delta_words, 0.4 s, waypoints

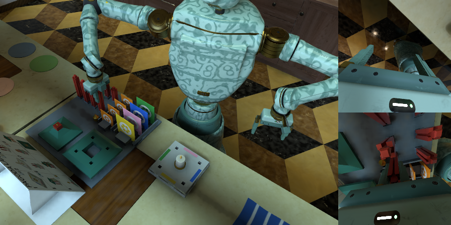R -286 902 891, 0 100 0, 61 0 79, 22. L 450 861 675, -1 100 1, -97 -1 23, 110. Base. Camera 1009, 3 74 67, 100 -5 0

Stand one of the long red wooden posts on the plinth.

R right 11 up 77 near 9 tipaway 0 close 21
